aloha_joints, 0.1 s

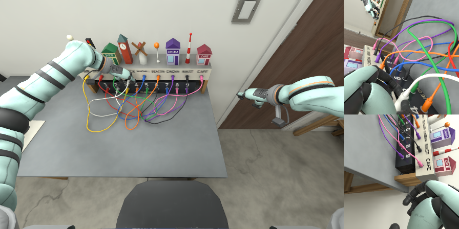R joints 68 101 -66 131 70 -45 26, 479 -315 128, 31 -30 -90, 69 72 0, 23, tips 13 15 90, 13 64 91, 5 37 62. L joints 65 58 -41 83 120 -77 -48, 610 212 117, 36 0 -93, 1 100 0, 2, tips 15 -28 90, 15 -47 91, 5 -38 53. Torso joints 196. Base. Head 0 46. Camera 168 0 503, 55 0 -83, 0 -100 0
[1.132, 1.015, -0.711, 1.444, 2.096, -1.338, -0.832, 0.02, 0.015, -0.028, 0.090, 0.015, -0.047, 0.091, 0.005, -0.038, 0.053, 1.179, 1.762, -1.159, 2.286, 1.214, -0.790, 0.455, 0.28, 0.013, 0.015, 0.090, 0.013, 0.064, 0.091, 0.005, 0.037, 0.062, 0.196, 0.000, 0.000, 0.000, 0.003, 0.798]

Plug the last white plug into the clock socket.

[1.137, 1.005, -0.712, 1.423, 2.091, -1.338, -0.842, 0.00, 0.016, -0.036, 0.087, 0.017, -0.038, 0.086, 0.005, -0.037, 0.053, 1.178, 1.761, -1.159, 2.285, 1.214, -0.788, 0.454, 0.28, 0.013, 0.015, 0.090, 0.013, 0.064, 0.091, 0.005, 0.037, 0.061, 0.196, 0.000, 0.000, 0.000, 0.005, 0.796]
